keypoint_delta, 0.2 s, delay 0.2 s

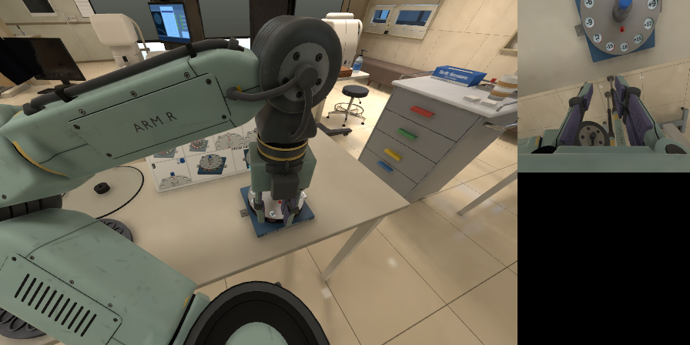R 29 284 187, 0 100 0, 100 0 10, 36. Base. Camera 434, 0 69 72, 100 0 0

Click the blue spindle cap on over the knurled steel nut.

done
